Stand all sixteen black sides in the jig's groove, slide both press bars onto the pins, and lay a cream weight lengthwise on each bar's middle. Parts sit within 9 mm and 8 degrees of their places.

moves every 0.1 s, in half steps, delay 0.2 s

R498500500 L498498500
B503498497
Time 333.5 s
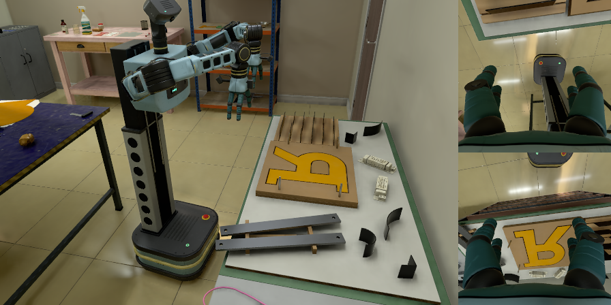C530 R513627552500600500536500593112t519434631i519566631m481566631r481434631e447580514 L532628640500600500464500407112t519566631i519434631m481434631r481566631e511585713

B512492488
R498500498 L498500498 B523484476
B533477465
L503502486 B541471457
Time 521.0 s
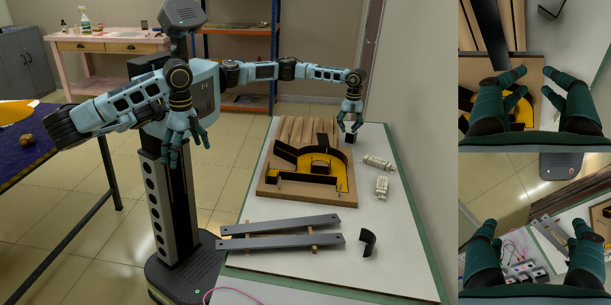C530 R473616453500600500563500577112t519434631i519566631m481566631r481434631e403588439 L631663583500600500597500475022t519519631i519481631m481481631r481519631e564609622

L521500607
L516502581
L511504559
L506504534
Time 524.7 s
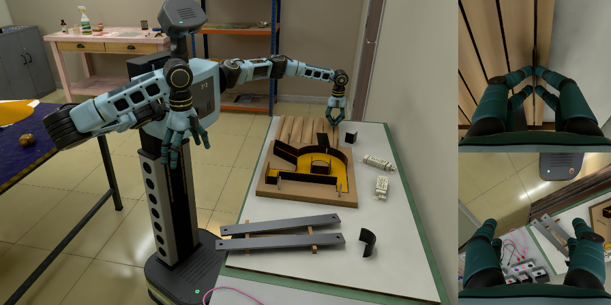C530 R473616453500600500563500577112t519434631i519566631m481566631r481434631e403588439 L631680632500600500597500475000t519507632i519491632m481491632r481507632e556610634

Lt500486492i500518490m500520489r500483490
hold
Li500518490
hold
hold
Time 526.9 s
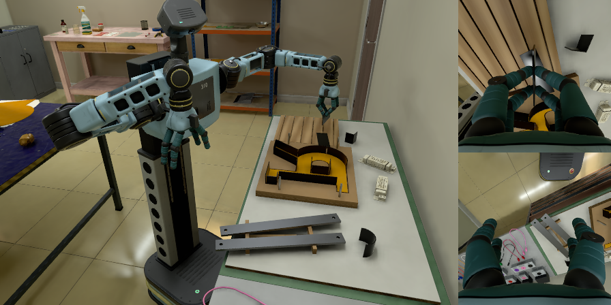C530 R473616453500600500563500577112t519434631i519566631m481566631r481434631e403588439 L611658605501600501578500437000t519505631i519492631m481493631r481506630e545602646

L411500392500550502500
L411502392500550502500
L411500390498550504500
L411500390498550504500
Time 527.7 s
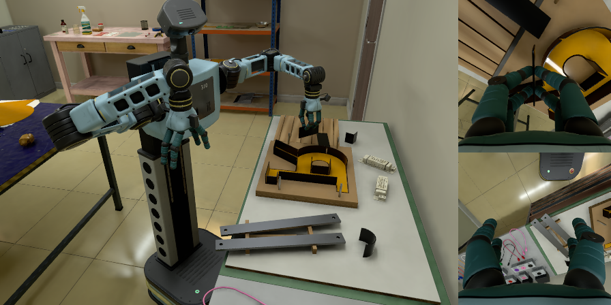C530 R473616453500600500563500577112t519434631i519566631m481566631r481434631e403588439 L583658570501600501532501405000t519505631i519492631m481493631r481506630e553606638

L413502392500550502500
L413504392500550502500
L415510394500550502500
L420522404498544500500
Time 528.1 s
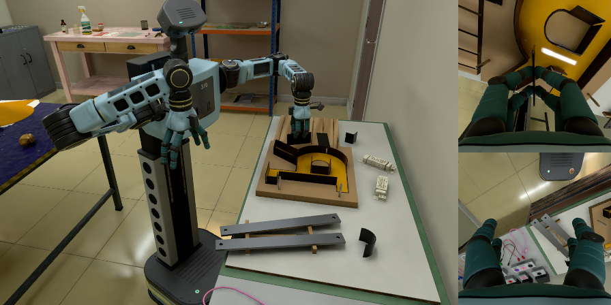C530 R473616453500600500563500577112t519434631i519566631m481566631r481434631e403588439 L569658552500600501504501400000t519505631i519492631m481493631r481506630e562608626

L432538419498538500500
L452556446498526500500
L473568469t500488494
L488564489
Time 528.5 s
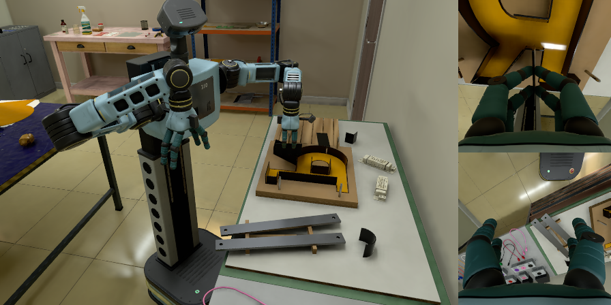C530 R473616453500600500563500577112t519434631i519566631m481566631r481434631e403588439 L557662537500600501480501402000t519505631i519492631m481493631r481506630e567613611

L494550498e500510498
L498532502
L498518502
hold
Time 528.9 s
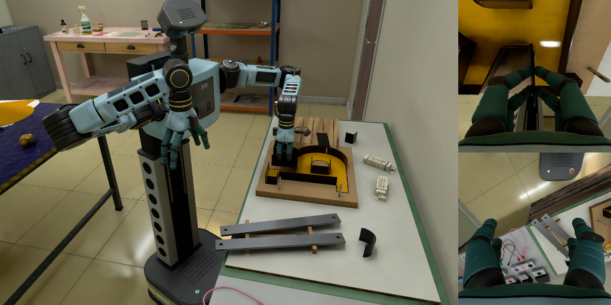C530 R473616453500600500563500577112t519434631i519566631m481566631r481434631e403588439 L555672534500600501476501403000t519505631i519492631m481493631r481506630e568615609

hold
hold
hold
hold
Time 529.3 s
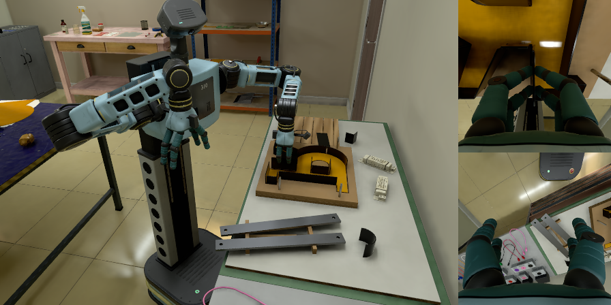C530 R473616453500600500563500577112t519434631i519566631m481566631r481434631e403589439 L555674534500600500476500403000t519505631i519492631m481493631r481506630e568615609

hold
L500500502
L502500504
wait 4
L498500502500502500500
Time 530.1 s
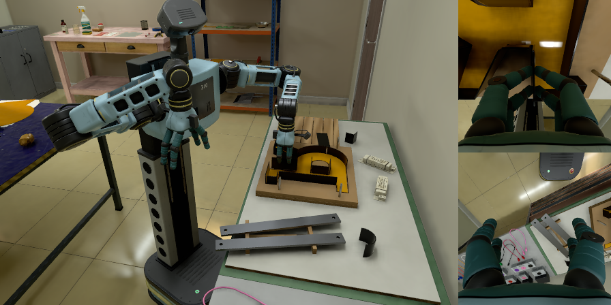C530 R473616453500600500563500577112t519434631i519566631m481566631r481434631e403589439 L556674534500600500476500403000t519505631i519492631m481493631r481506630e567615610

L496502506
L494502510500504500500
L493504514
L493506512t500489495i500519490
L496510508
L498512504
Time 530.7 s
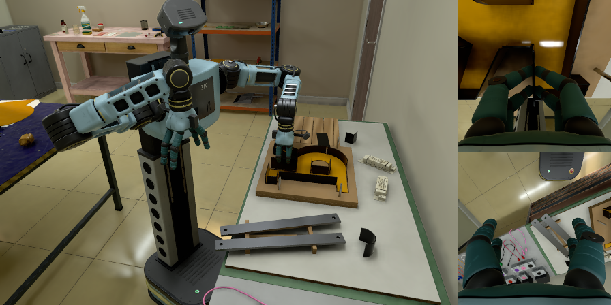C530 R473616453500600500563500577112t519434631i519566631m481566631r481434631e403589439 L555674536500600500474500403000t519505631i519492631m481493631r481506630e567615611

L498514502
L498514502
L498514502
L500514502
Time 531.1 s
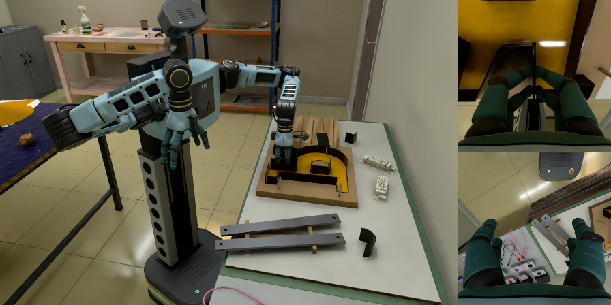C530 R473616453500600500563500577112t519434631i519566631m481566631r481434631e403589439 L554677536500600500474500403000t519506631i519492630m481493631r481506630e567616611

L500514502
L500512502
L498508502
hold
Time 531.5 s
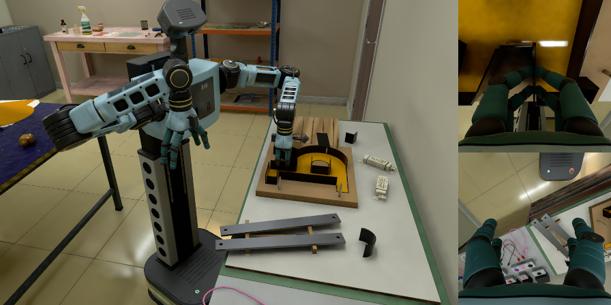C530 R473616453500600500563500577112t519434631i519566631m481566631r481434631e403589439 L555679536500600500474500403000t519506631i519492630m481493631r481506630e567617611

hold
Lt500491496i500515492m500515493r500487494
Lt500496499i500506498m500506498r500495498
Lt500501500i500499500m500499500r500501500
Lt500503500i500497500m500497500r500503500
Lt500505500i500495500m500495500r500505500
Lt500509500i500492500m500492500r500508500
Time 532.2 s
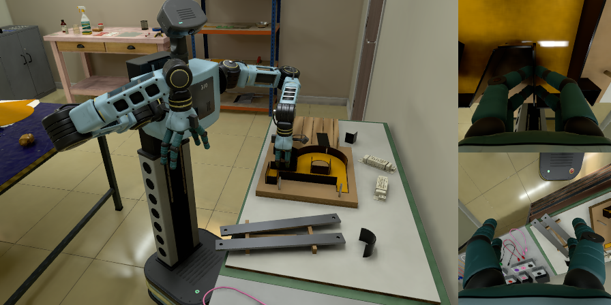C530 R473616453500600500563500577112t519434631i519566631m481566631r481434631e403589439 L554680536500600500474500403001t519507631i519490631m481491631r481508631e567617611

Li500494500m500494500
Lt500504500i500498500m500497500r500504500
Lt500503500i500498500m500497500r500504500
L500492502m500498500
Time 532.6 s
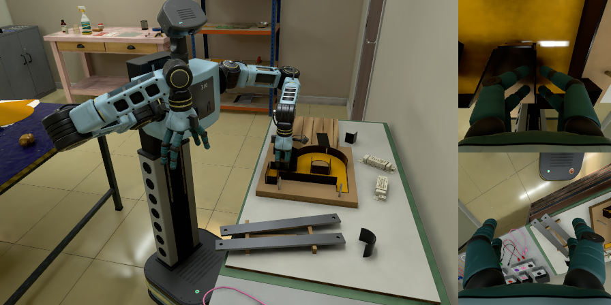C530 R473616453500600500563500577112t519434631i519566631m481566631r481434631e403589439 L554680536500600500474500403016t519516631i519484631m481484631r481515631e567617611

L500482502t500503500i500497500m500497500r500503500
L500464502
L500446502
L513432513500504500500
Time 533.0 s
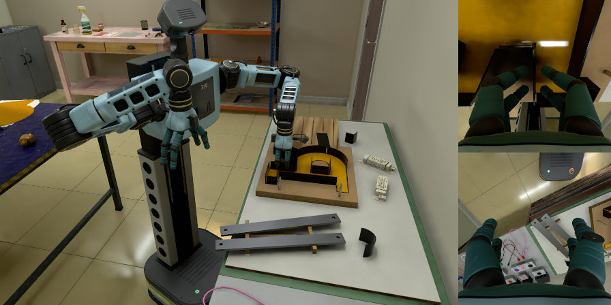C530 R473616453500600500563500577112t519434631i519566631m481566631r481434631e403589439 L555677536500600500474500403020t519518631i519482631m481482631r481518631e567616611

L531424527500506500500
L558434549500512500500
L581450566500516500500
L599470578500518500500
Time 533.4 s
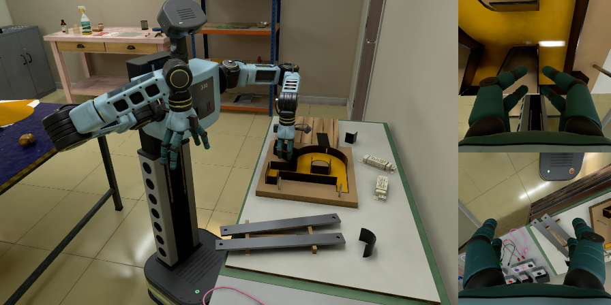C530 R473616453500600500563500577112t519434631i519566631m481566631r481434631e403589439 L559666540500600500471500404022t519519631i519481631m481481631r481518631e566612616

L606486585500520500500
L610494587500520500500
L610498589502520500500
L610498589502520500500
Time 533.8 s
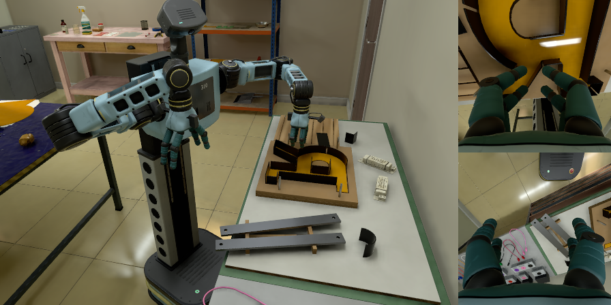C530 R473616453500600500563500577112t519434631i519566631m481566631r481434631e403589439 L575663552500600500461499408022t519519631i519481631m481481631r481518631e561609628

L610498589500520498500
L610500589500520498500
L610500589500520498500
L610500587500520498500
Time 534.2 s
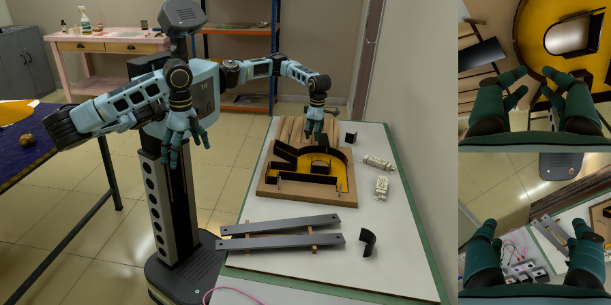C530 R473616453500600500563500577112t519434631i519566631m481566631r481434631e403589439 L594663567499600500451499413022t519519631i519481631m481481631r481518631e557607634

L608500587500520498500
L606500585502520498500
L602500583502520498500
L591500572502518498500e517498477
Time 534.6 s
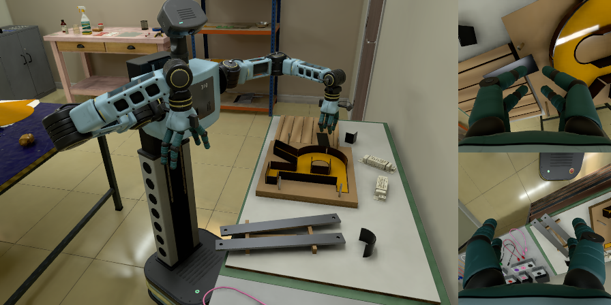C530 R473616453500600500563500577112t519434631i519566631m481566631r481434631e403589439 L612663581499600499442499419022t519519631i519481631m481481631r481518631e557607634

L575500559500514498500
L558502545500510496500
L541504532502508496500
L523506519
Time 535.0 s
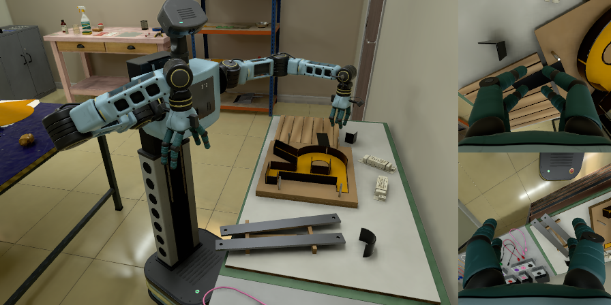C530 R473616453500600500563500577112t519434631i519566631m481566631r481434631e403588439 L625663591499600499435499424022t519519631i519481631m481481631r481518631e559607630

L512504511502504498500
hold
hold
hold
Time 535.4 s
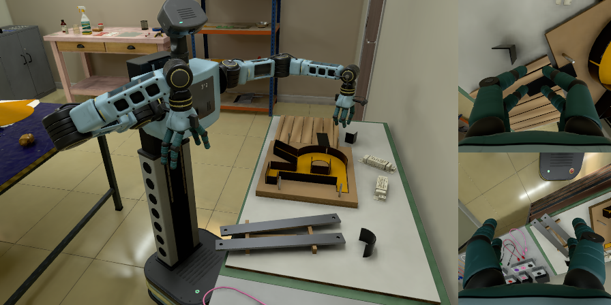C530 R473616453500600500563500577112t519434631i519566631m481566631r481434631e403588439 L629664594500600500433500426022t519519631i519481631m481481631r481518631e560608629

L498500500
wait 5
L496498500
hold
hold
L498498500
hold
hold
L502502506
L509508512
L521520525500498500500
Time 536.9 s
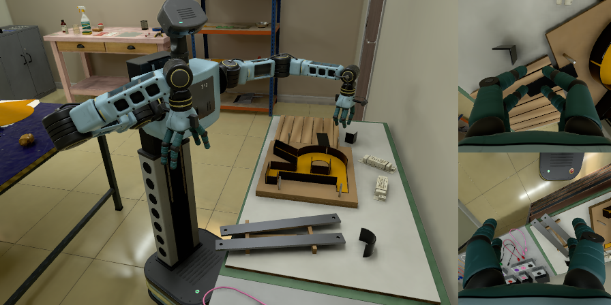C530 R473616453500600500563500577112t519434631i519566631m481566631r481434631e403588439 L629664594500600500433500426022t519519631i519481631m481481631r481518631e560608629

L532532537
L540550546
L542564548
L530570535
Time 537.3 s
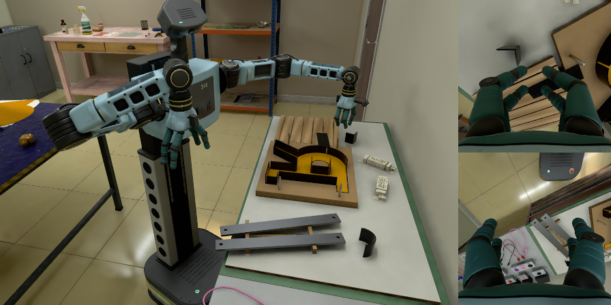C530 R473616453500600500563500577112t519434631i519566631m481566631r481434631e403588439 L633668598499600500433500425022t519519631i519481631m481481631r481518631e562609626

L515566521t500494500i500505500m500505500r500496500
L504550508
L500534502t500494500m500505500r500496500
L498520500t500494500i500505500m500505500r500496500
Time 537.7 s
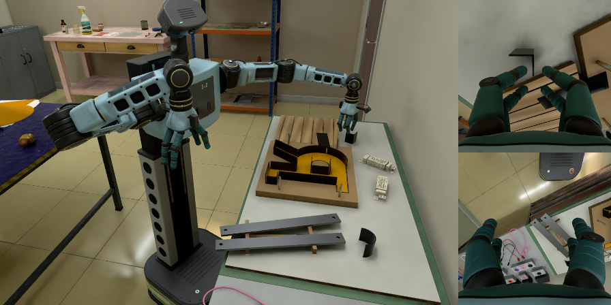C530 R473616453500600500563500577112t519434631i519566631m481566631r481434631e403588439 L638679603499600500434500425017t519516631i519483631m481483631r481517631e564613621

Lt500494500i500505500m500505500r500496500
Lt500494500m500505500r500496500
Lt500494500i500505500m500505500r500496500
Li500505500m500505500r500496500
